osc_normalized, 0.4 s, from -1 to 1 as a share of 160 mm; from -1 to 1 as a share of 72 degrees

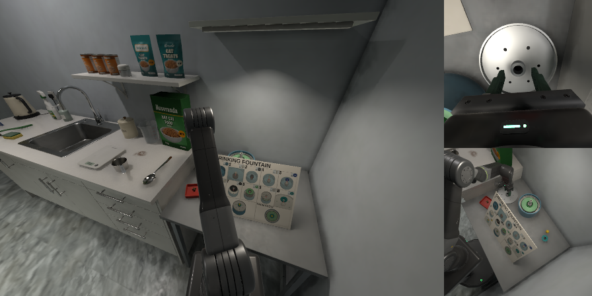R 678 132 53, 0 0 -100, 27 96 0, 56. Base. Camera -79 5 720, 82 4 -57, 5 -100 0

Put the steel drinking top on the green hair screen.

[0.000, -0.004, -0.092, 0.000, 0.000, 0.000, -0.02, 0.000, 0.000, 0.000]
